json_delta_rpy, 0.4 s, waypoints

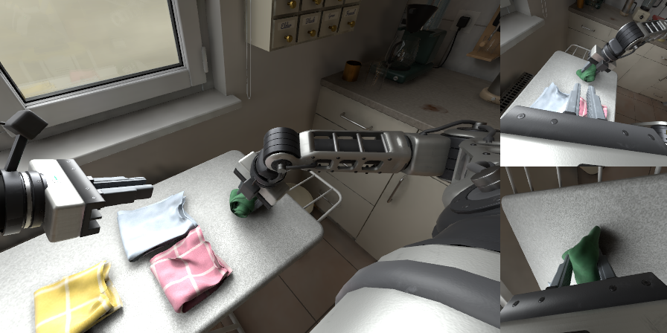R 403 -271 902, 37 7 -93, -91 -16 -37, 39. L 406 -64 1076, 12 -84 -53, -99 -15 2, 13. Base. Head -37 43. Camera 106 -50 1352, 58 -44 -68, -60 -80 0

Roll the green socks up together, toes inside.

{"right": {"position": {"x": -6.7, "y": -1.1, "z": -1.4}, "rotation": {"roll": -1.3, "pitch": 6.9, "yaw": 0.0}, "grip": 0.49}, "left": {"rotation": {"roll": 0.0, "pitch": 0.1, "yaw": -0.1}}}
